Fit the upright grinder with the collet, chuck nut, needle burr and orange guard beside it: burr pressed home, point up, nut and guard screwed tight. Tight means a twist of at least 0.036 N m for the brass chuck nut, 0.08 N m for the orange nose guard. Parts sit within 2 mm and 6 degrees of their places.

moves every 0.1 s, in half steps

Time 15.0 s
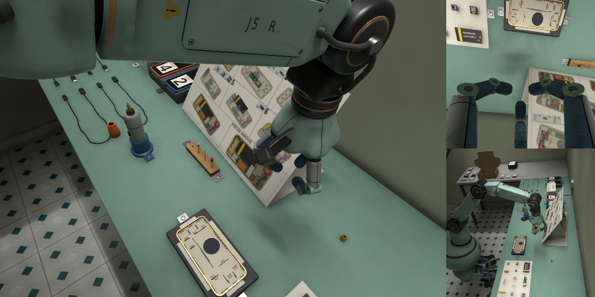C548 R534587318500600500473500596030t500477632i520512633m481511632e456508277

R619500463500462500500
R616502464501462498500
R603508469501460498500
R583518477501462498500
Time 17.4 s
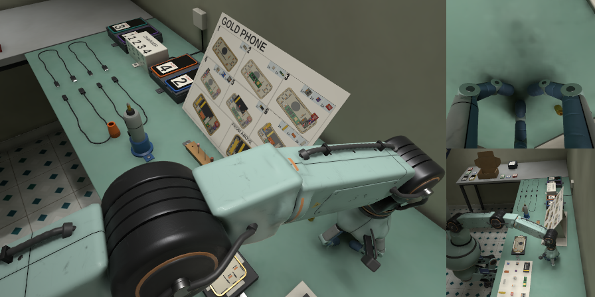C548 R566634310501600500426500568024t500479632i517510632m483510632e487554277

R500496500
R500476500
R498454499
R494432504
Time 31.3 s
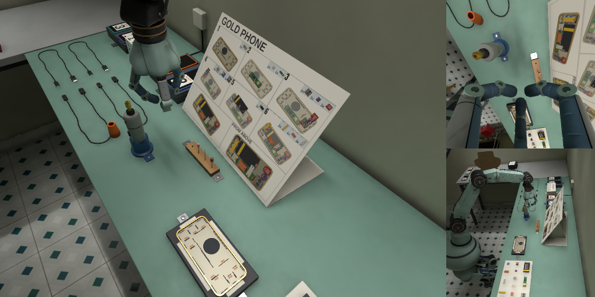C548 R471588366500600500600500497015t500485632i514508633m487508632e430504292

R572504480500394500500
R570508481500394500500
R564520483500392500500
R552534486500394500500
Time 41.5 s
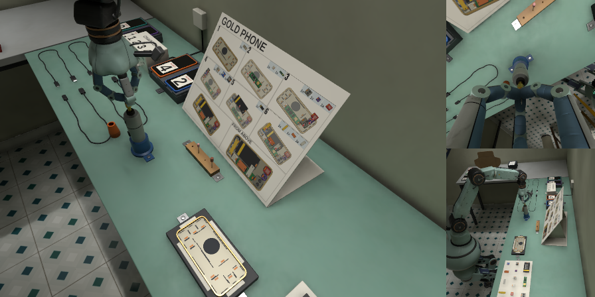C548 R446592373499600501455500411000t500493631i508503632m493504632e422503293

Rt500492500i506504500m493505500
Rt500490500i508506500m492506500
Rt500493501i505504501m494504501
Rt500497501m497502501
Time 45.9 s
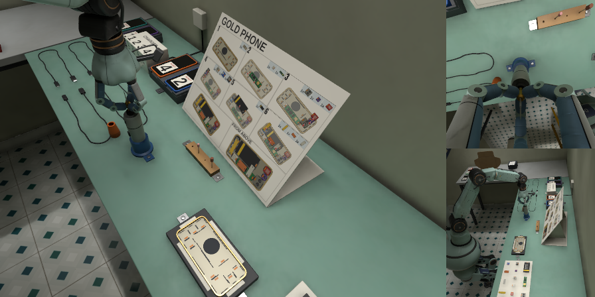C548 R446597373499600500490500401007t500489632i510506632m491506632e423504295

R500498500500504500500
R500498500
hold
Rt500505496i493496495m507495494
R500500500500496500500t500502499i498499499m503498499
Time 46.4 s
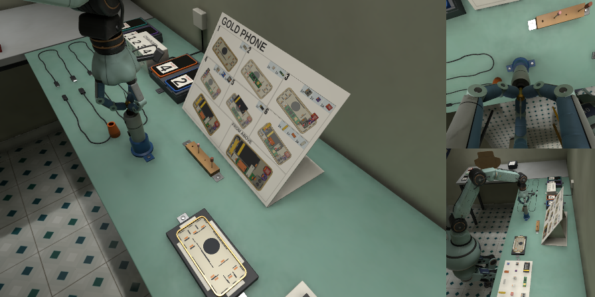C548 R446597373499600500489500401007t500488632i510506632m490506632e423504295

R500500500500484500500t500499500i501500500m499500500
R500500500500448500500t500497500i502501500m497502500
R500500500500410500500t500496500i503502500m497502500
R500500500500392500500
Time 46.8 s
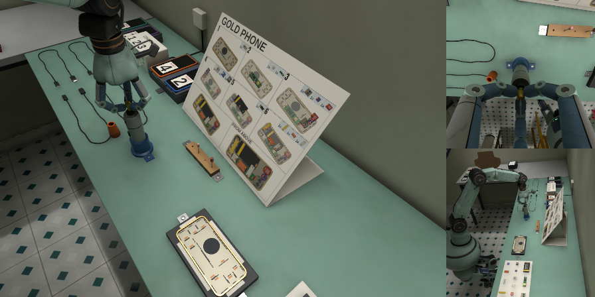C548 R446597373500600500527500404013t500485632i513507632m488507632e423504295

R500500500500390500500m499501500
R500500500499388502500m499501500
R499500502499388502500m499501500
R500500500502388501500
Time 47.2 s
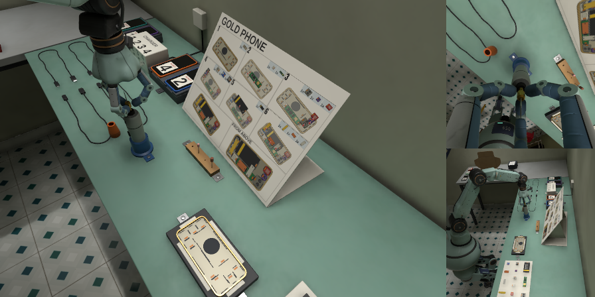C548 R446597373500600499589500455016t500484632i514508632m487508633e423504295

R500500500502388501500m499500500
R500498500500388500500
R500500500500388500500
R500500500500390500500
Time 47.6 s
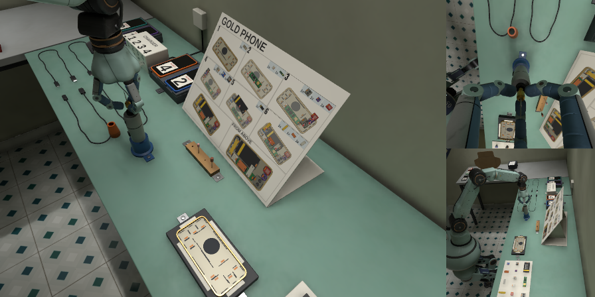C548 R446597373500600500593500536017t500484632i514508632m486508633e422504295

R500500500500390500500
R500500500500388500500
R500500500499388502500
R500500500499388502500
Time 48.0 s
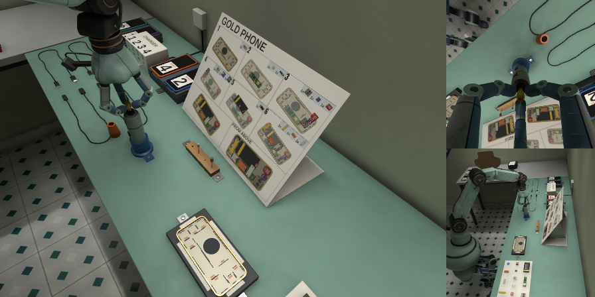C548 R446597373500600500536500593017t500484632i514508632m486508633e422504295

R500500500500390500500
R500500500500388500500
R500500500500388500500
R500500500500388500500
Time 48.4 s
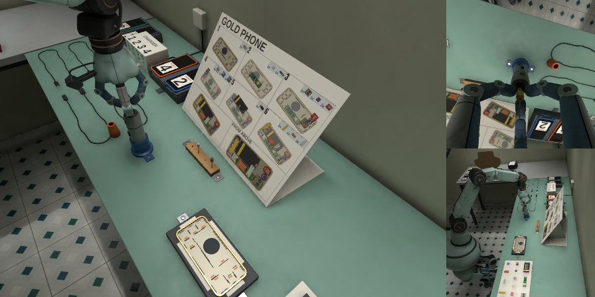C548 R446597373501600500455500589017t500484632i514508632m486508633e422504295

R500500500500388500500
R500500500500388500500
R500500500500390500500
R500500500500390500500
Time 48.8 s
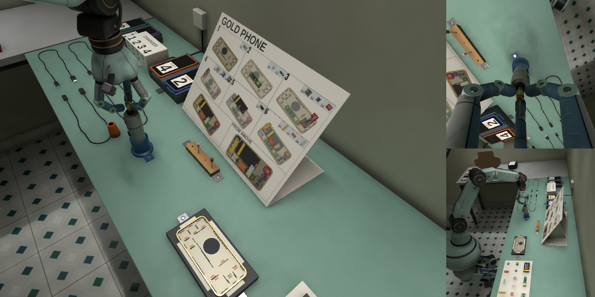C548 R446597373501600501403501526017t500484632i514508632m486508633e422504295

R500500500499390502500
R501500498499388502500
R500500500502388501500
R500500500502388501500
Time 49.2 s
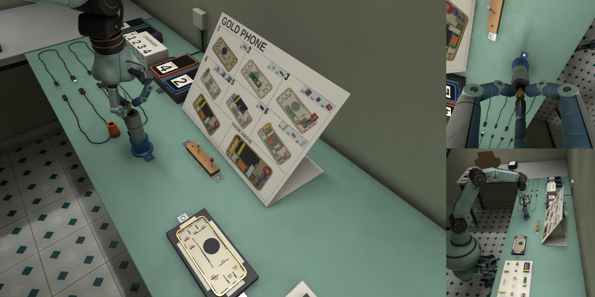C548 R446597373500600501416500446017t500484632i514508632m486508633e422504294

R500500500500396500500
R500500500500436500500
R500500500500478500500
hold
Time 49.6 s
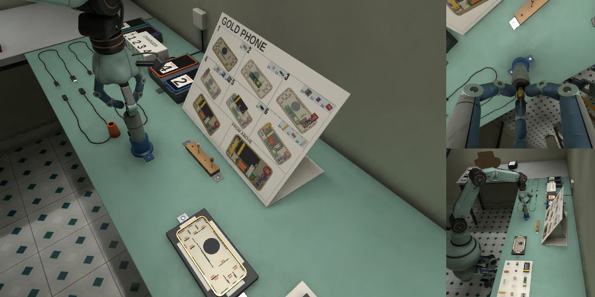C548 R446597373499600500452500412017t500484632i514508632m486508633e423504295

hold
R500500500500504500500t500505500i496498500m504497500
R500500500500516500500
R500500500500552500500t500505500i496498500m505498500
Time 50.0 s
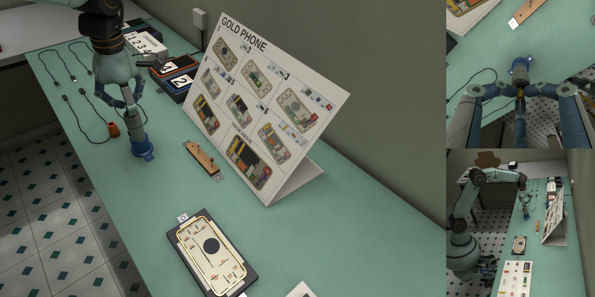C548 R446597373499600500447500415011t500487633i512507633m488506633e423504295

R500500500500590500500t500499500i496497500m505498500
R498500499500608500500t500501498i497498498m503499498
R498500499500612500500t500505496i494496494m506496494
R500500500498610499500t500509494i490495491m509494491
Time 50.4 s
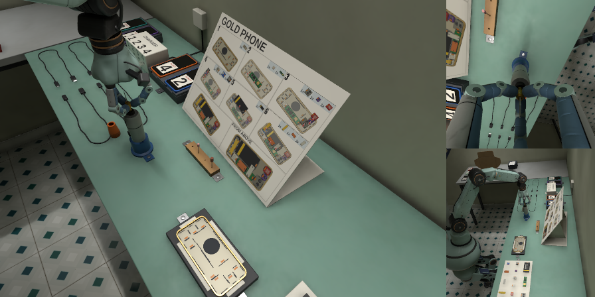C548 R446597373500600501404500473008t500487632i511506632m490506633e422504294

R500500500498610499500m510494492
R500500500500612500500
R500498500501612498500i491495494m509495493
R500498500500612500500t500507496
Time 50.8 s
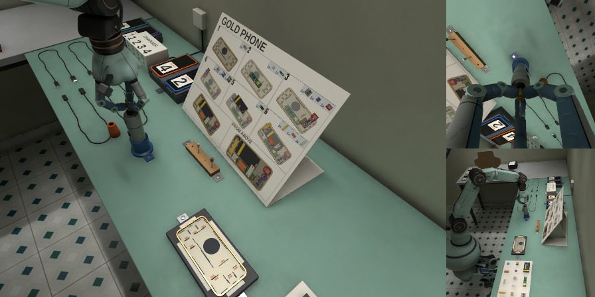C548 R446597373501600501415500553007t500488632i510506631m490505632e422504295

R500498500500612500500
R498498499500612500500
R498498499500610500500
R500498500500614500500
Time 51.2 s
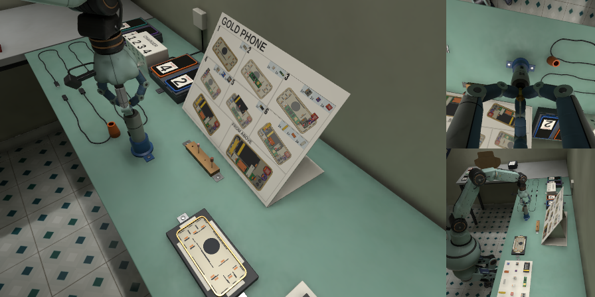C548 R446597373501600500482500598007t500488632i509506632m490505632e422504295

R500500500498614499500
R498500499500610500500
R498498499500610500500
R498498499500612500500
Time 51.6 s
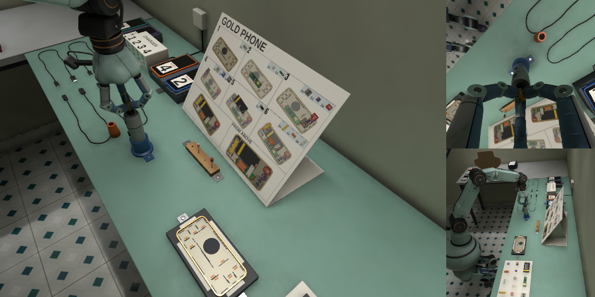C548 R446597373500600499561500579007t500489632i510506632m490506632e422504295

R500500500500614500500
R498498499501612498500
R498498499498612499500
R498500499500612500500
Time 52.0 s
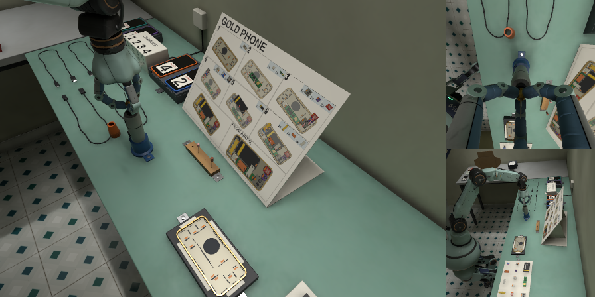C548 R446597373500600499600500507007t500489632i510506632m490506632e423504295

R500500500500614500500
R500498500500614500500
R500498500498610499500
R498500499499612497500
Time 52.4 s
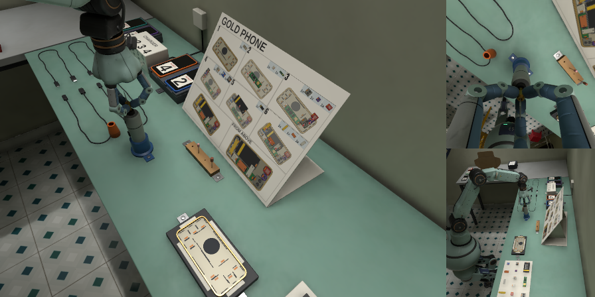C548 R446597373499600499572500431007t500489632i510506632m490506632e423504295

R498500499501612498500
R500498500500612500500
R500498500500606500500
R500500500500566500500
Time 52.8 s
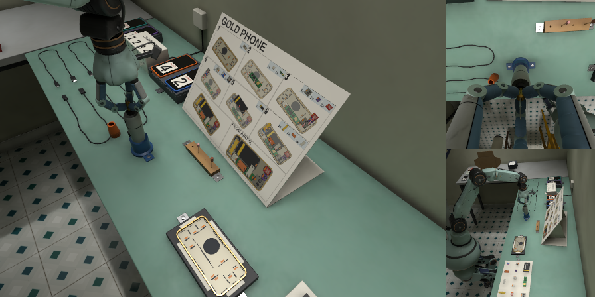C548 R446597373499600500498500400007t500489632i510506632m490506632e423504295

R498498499500524500500i491494492m509493493
hold
hold
R500498500500494500500t500505497i493495495m507495495
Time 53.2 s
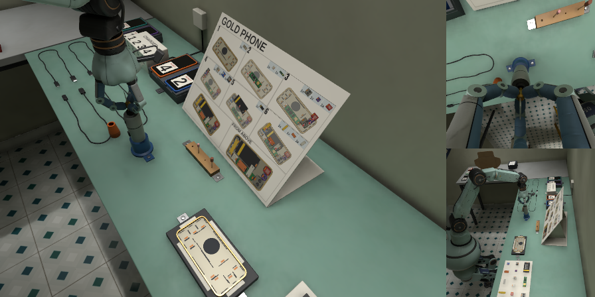C548 R446597373499600500488500401007t500488632i510506632m490505632e423504295

R499498502500484500500t500502499i497498499m502499499
R499498502500448500500t500499500i501501500m499501500
R500500500500408500500t500497500i503501500m498502500
R500500500500390500500t500496499i503501499m497502499
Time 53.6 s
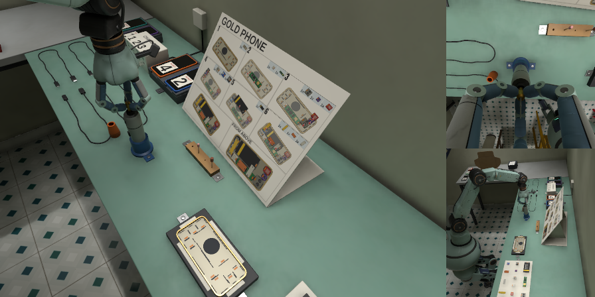C548 R446597373499600500526500403011t500487632i512507633m488506633e423504295

R500500500500388500500
R500500500500388500500
R500502500500386500500t500499500
R500502500502386501500t500500501i501501501m499501501
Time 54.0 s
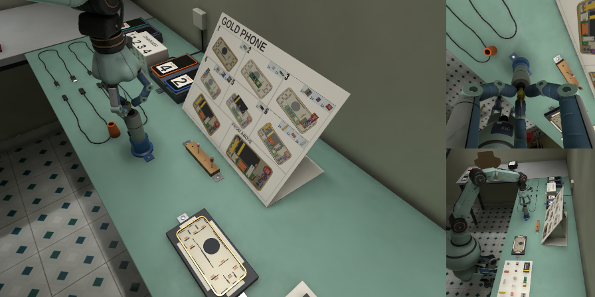C548 R446597373500600499590500456016t500484632i514508632m486507632e423504295

R500500500499388502500
R500498500499388502500t500500501
R500500500500388500500
R500500500500386500500
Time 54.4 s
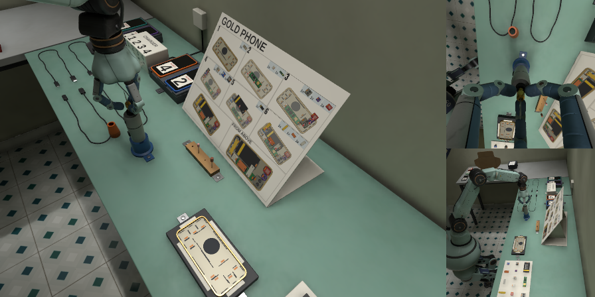C548 R446597373500600499593500538017t500483633i514508633m486508633e422504295

R500500500500386500500
R500500500499386502500
R500500500499386502500
R500500500502386501500
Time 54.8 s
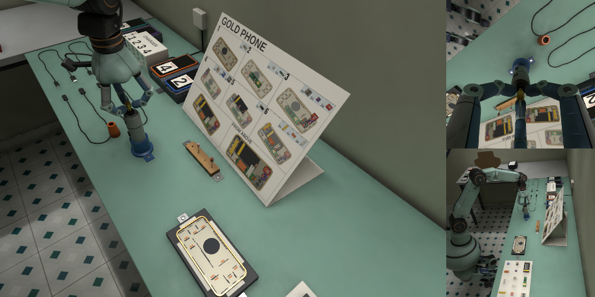C548 R446597373501600499532501595017t500483633i514508633m486508633e422504295

R500500500502386501500
R500500500500384500500
R500500500500388500500
R500500500500386500500
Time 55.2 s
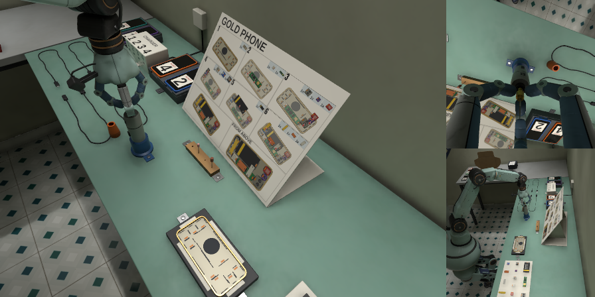C548 R446597373501600500450500586017t500483633i514508633m486508633e422504295

R500500500500386500500
R500500500500386500500
R500500500500386500500
R500500500500388500500
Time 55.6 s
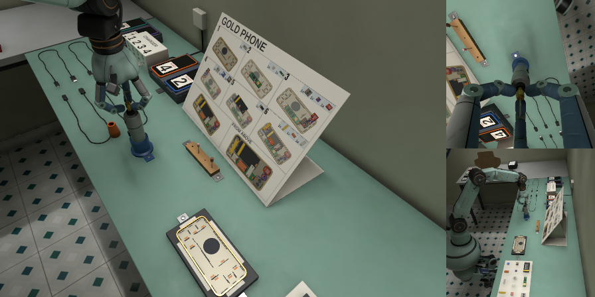C548 R446597373500600501402500519017t500483633i514508633m486508633e422504294

R500500500500394500500
R500500500500432500500
R500500500500476500500
hold
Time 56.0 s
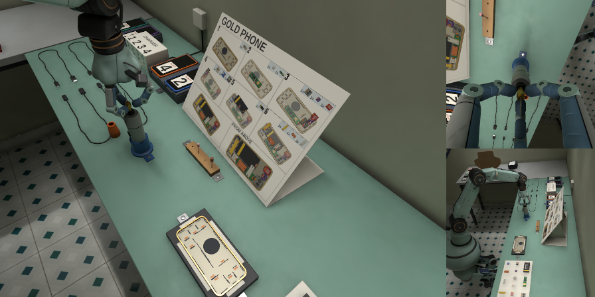C548 R446597373500600501405500469017t500483633i514508633m486508633e422504295

hold
R500500500500504500500t500505500i496497500m504498500
R500500500500514500500
R500500500500552500500t500505500i495497500m504498500
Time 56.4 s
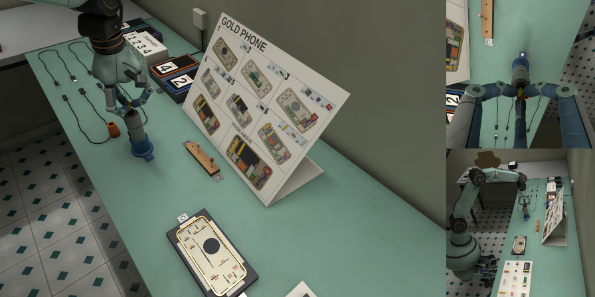C548 R446597373500600501404500473011t500487633i512507633m488507633e422504295

R500500500500590500500t500499500i499500500m504497500
R498500499500608500500t500501499i499500499m501500500
R498502499500610500500t500505496i494497495m505497495
R500502500500614500500t500510494i489493491m510494491
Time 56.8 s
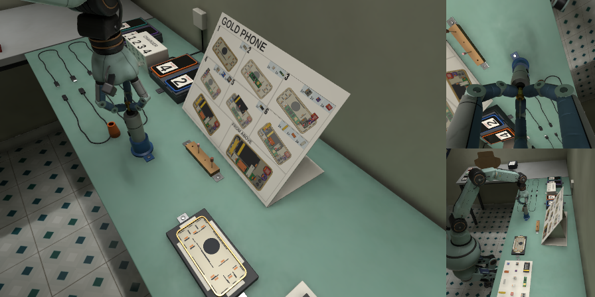C548 R446597373501600501411500545009t500487633i511506632m490506633e422504294

R500500500500612500500t500512492i486492489m513492489
R500498500498612499500i487492490
R500498500498612499500t500510493
R500498500500612500500
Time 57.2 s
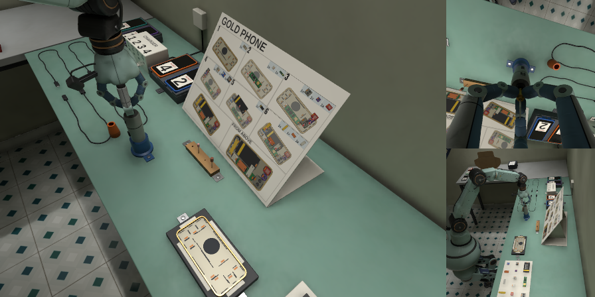C548 R446597373501600499474501597006t500489632i509505631m490506631e422504295

R498498499501612498500
R498498499500612500500
R500498500500608500500
R500498500500590500500
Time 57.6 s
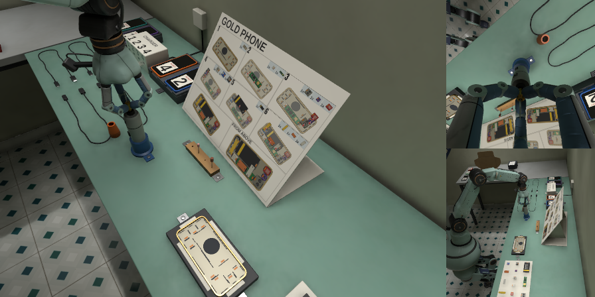C548 R446597373500600499553501585006t500489632i509505631m490506632e423504295

R498498499501568498500
R498498499500558500500t500508495i490494493m511493492
R498498499500556500500t500507495i491495494m509493493
R498500499500556500500t500508494i489494492m510492491
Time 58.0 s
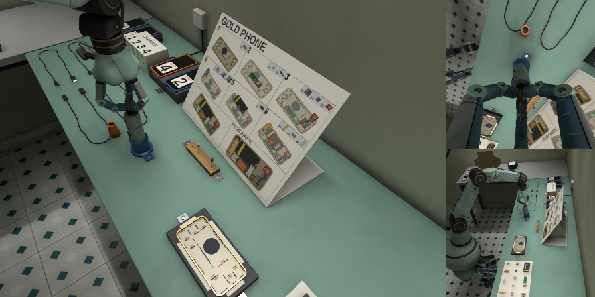C548 R446597373500600499586501551007t500489632i510504632m491507632e423504295

R498500499500556500500t500507495i490496494m508492493
R500498500500554500500t500508495i489496493m509491492
R500498500500554500500t500509494i487495491m510490490
R498500499501556498500t500508495i489496493m509490492
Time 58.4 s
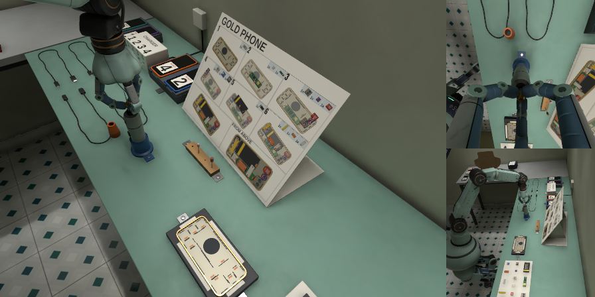C548 R446597373499600499599501512007t500489632i510504632m491508632e423504295

R498500499501556498500t500507495i490497494m507491493
R498500499500556500500t500508495i489497493m508490492
R498500499500556500500t500509494i487496491m510489491
R500500500500554500500t500509493i485495489m511489489
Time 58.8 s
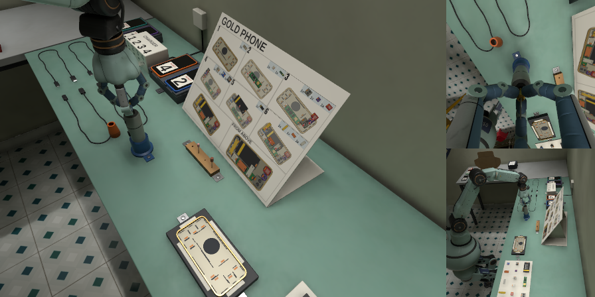C548 R446597373500600500595500470007t500489632i511504632m491506632e423504295

R498500499500554500500i485495490
R498500499498554499500
R500498500498552499500t500508494i486497491m510490491
R500500500500498500500t500509494i485497490m511489490
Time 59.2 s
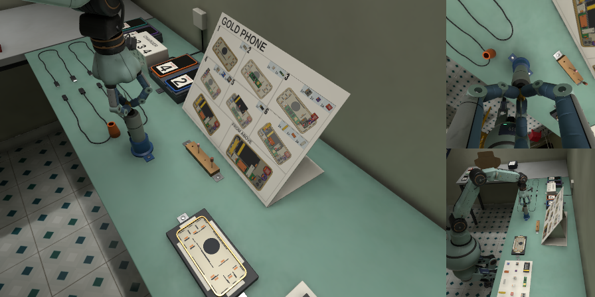C548 R446597373499600499576500435007t500489632i511503632m491507632e423504295

Rm510488490
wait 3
Rt500508495i487496492m511491491
Rt500504498i493499497m505495497
Rt500499500i500501500m499500500
Rt500497500i502501500m498501500
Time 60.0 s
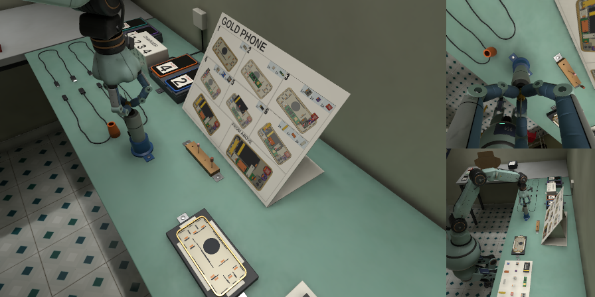C548 R446597373499600499582500443008t500488632i512504633m491508632e423504295

Rt500496499i503502499m496502499
Rt500487500i510508500m488505500
Rt500483500i516512499m484507500
Rt500487501i512509501m488506501
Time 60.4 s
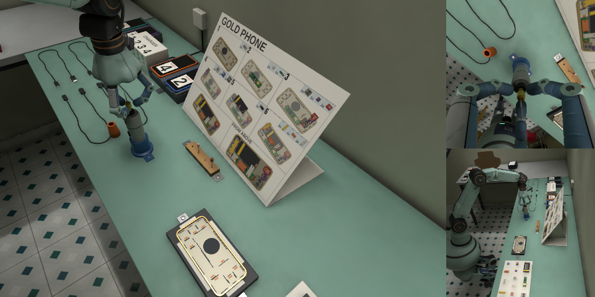C548 R446597373499600499582500443031t500476632i521511632m480512632e423504295

Ri506504500
hold
Rm499500500
hold
R500498500
